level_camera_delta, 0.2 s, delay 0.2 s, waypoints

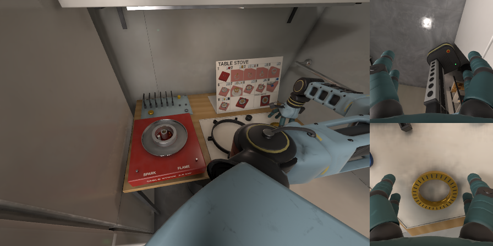R 477 484 433, -1 100 -1, 20 1 98, 112, tips 19 -65 131, 19 65 131, -19 65 131, -19 -65 131. L -377 261 -363, -1 100 -8, -28 7 96, 112, tips 19 66 131, 19 -66 131, -19 -66 131, -19 66 131. Base. Head -50 47. Camera 1395, 0 74 68, 100 0 0

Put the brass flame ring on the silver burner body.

R538504498500500499499t500500500i500499500m500500500r500500500 L499500500 B500500500 E497500
